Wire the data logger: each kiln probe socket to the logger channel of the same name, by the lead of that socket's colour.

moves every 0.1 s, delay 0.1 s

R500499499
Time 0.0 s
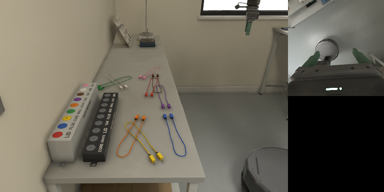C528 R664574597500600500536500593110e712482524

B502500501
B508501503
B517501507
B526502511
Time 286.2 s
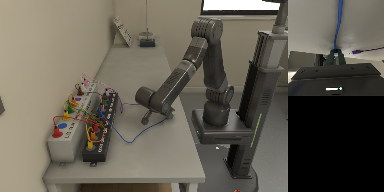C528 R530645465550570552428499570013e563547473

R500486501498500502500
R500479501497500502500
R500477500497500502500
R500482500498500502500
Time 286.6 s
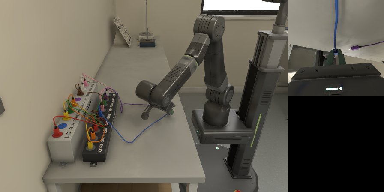C528 R529639465548573549429500570013e566544476

R501491501
hold
hold
hold
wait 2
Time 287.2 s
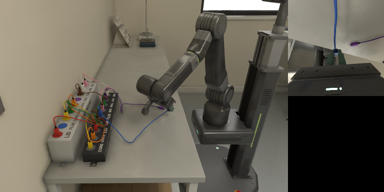C528 R529635465547574549429499570013e568542478

hold
R500500501
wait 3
R497496498499501502500
R491492494498502505500
R483486488496504510500
R477481484495506513500
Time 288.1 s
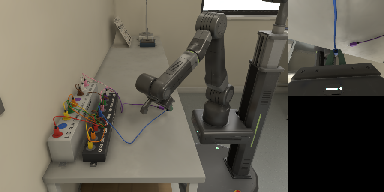C528 R527634463545576547430498571013e568542478

R473479482494507515500
R470479480493507516500
R468481479493507516500
R467485478493506516500
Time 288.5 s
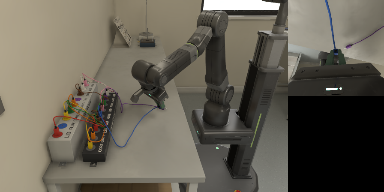C528 R516626455531588536438490578013e570541481

R466488477493506516500
R465489477493507516500
R464490477493507516500
R464490477493507517500
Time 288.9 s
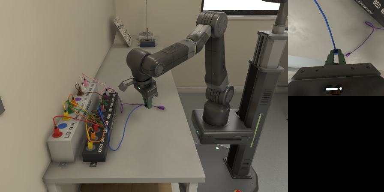C528 R501620445513596525449485585013e569541480

R464489476493507517500
R464489476493507516500
R464489477493507516500
R464488477493507517500
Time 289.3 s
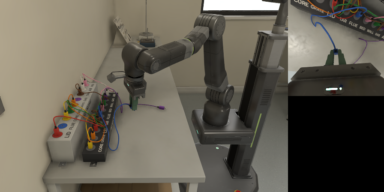C528 R485616435492599515463483591013e566544476

R464488478493506517500
R464488478493506516500
R464487478493507516500
R464487477493507517500
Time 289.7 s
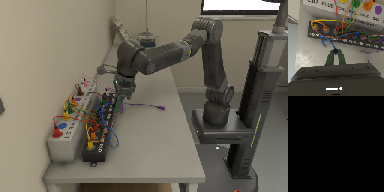C528 R469611425469595507476485596013e562547472

R464488478493507517500
R464489479493507517500
R463492483494507517500
R462497488494506516500
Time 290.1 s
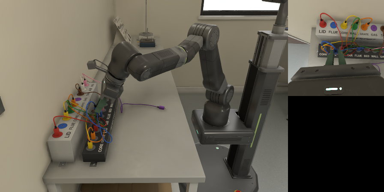C528 R452606415448585503490491599013e558552467

R460504495494505514500
R461510499495505512500
R467514501497503508500
R476516501498501504500
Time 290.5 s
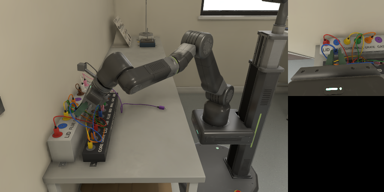C528 R435607411432573502500498600013e550559463

R487512502
R495508502
R500503501
hold
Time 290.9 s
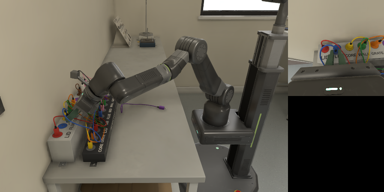C528 R428613411429571501501500600013e546563461

R501499501
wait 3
R501499501
R499500501500500501500
R495501501
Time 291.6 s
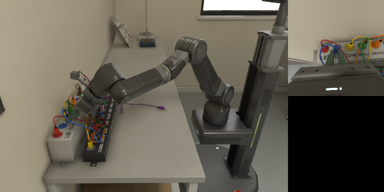C528 R428613411429571501501500600013e546563461

R492501502500500501500
R490499503
R489498504
R490498504
